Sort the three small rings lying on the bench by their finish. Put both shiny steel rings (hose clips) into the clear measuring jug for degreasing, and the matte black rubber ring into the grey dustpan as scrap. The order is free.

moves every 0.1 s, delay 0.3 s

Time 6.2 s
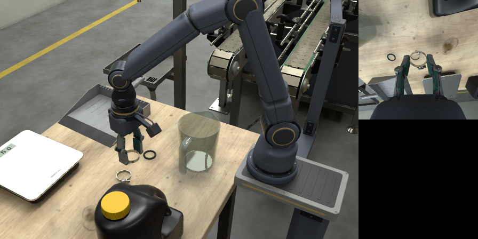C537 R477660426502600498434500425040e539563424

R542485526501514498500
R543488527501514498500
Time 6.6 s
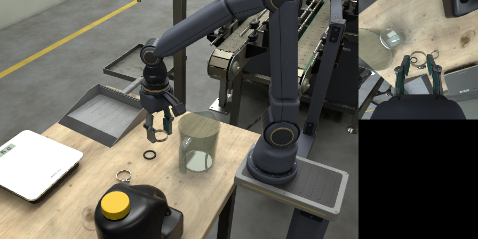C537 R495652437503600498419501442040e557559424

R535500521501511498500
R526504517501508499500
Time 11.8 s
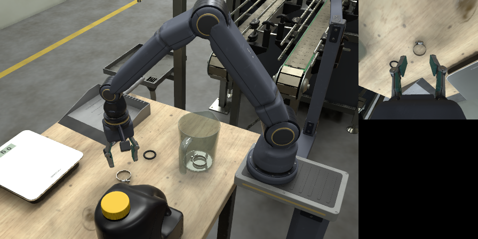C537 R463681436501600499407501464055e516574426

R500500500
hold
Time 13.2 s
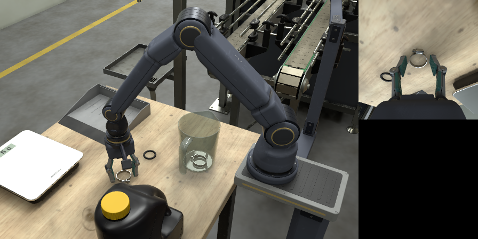C537 R463693435500600499407500464055e510579426

hold
hold
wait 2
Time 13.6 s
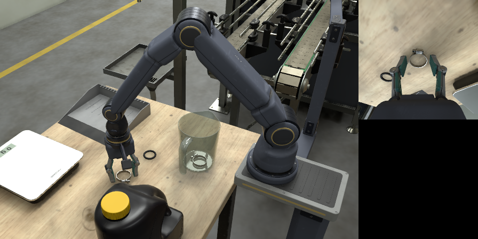C537 R463693435500600499407500464054e510579427

hold
hold
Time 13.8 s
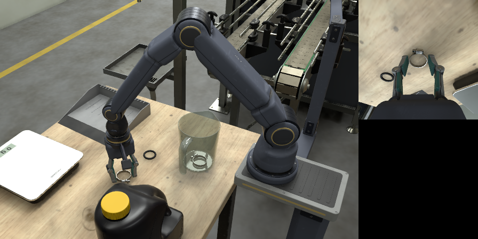C537 R463693435500600499407500464041e510579427

hold
R500500500500500500490
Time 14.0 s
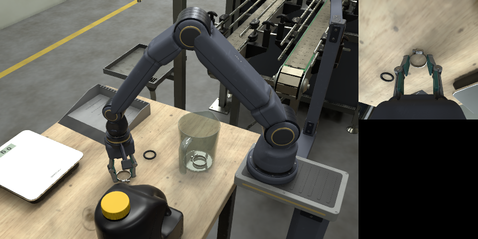C537 R463693435500600499407500464041e510579427

hold
hold
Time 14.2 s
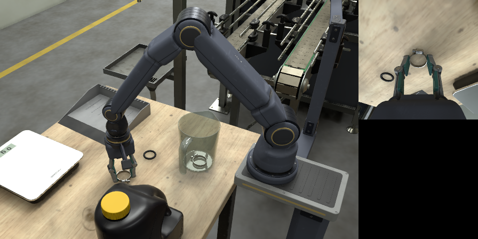C537 R463693435500600499407500464040e510579427

hold
hold
R502486500
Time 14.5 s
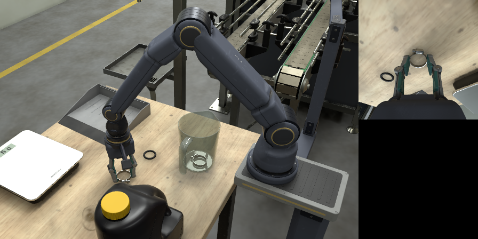C537 R463693435500600499407500464040e510579427

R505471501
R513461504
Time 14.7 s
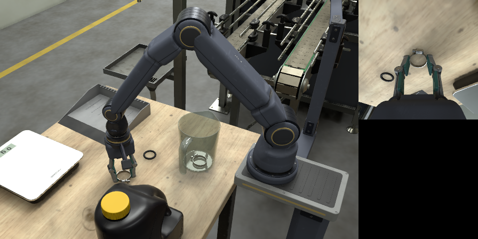C537 R463693435500600499407500464040e510579427

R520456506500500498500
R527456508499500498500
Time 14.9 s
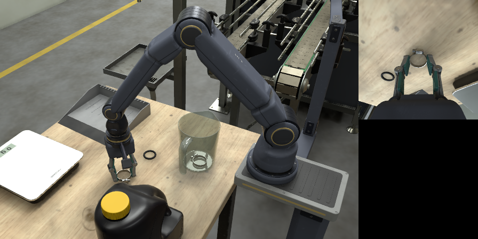C537 R464689435500600499407500464040e515576426

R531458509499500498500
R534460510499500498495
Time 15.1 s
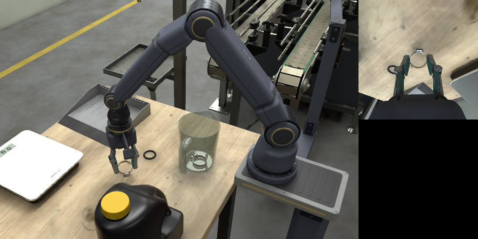C537 R467679436500600499407500464041e523570426

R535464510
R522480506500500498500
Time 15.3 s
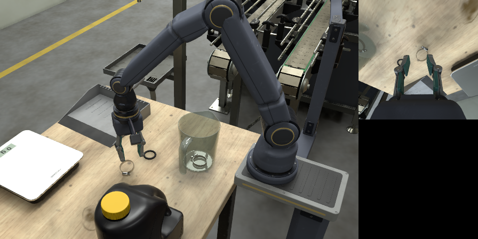C537 R473670438501600499407500464036e533565426

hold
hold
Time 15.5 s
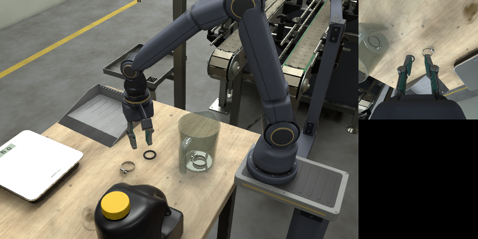C537 R481661440501600498407501464030e543561426

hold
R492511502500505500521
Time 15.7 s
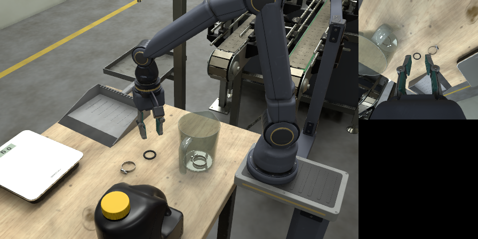C537 R485658441502600498407501464034e544561426

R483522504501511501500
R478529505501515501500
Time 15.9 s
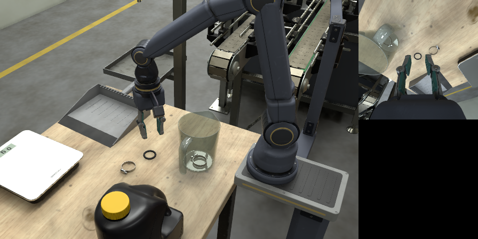C537 R485658441503600498407502464034e544561426

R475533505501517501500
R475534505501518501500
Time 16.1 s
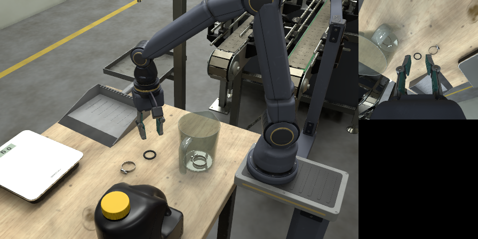C537 R482661442503600498405502470041e538563426

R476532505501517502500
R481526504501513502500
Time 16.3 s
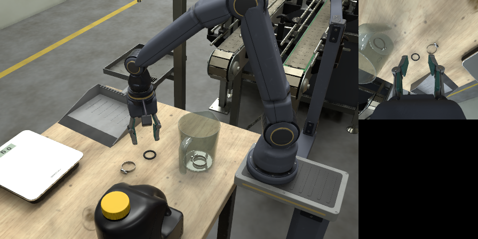C537 R477668443502600499402502482055e530566427

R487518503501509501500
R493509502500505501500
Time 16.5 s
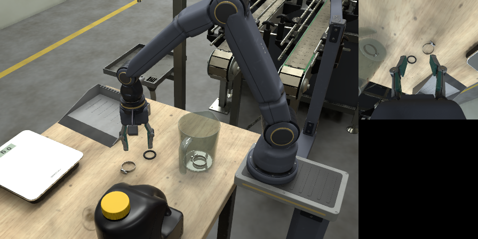C537 R471676444502600499400502495055e522570428

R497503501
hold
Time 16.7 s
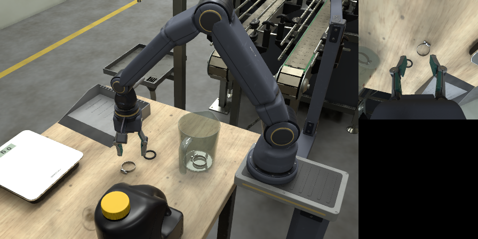C537 R468681445501600500400501504055e518573428

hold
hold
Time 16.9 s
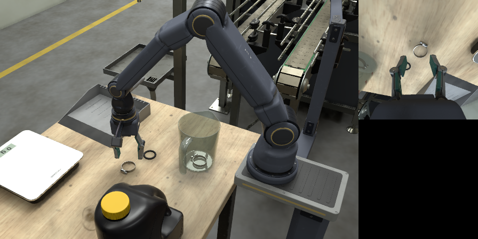C537 R467682445500600500400501507055e517574428

hold
hold
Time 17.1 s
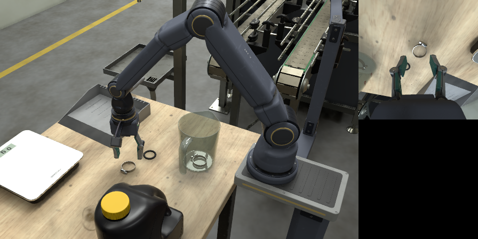C537 R466682445500600500400500507055e517574428

R498513499
R497524498
R498525498
R499519499
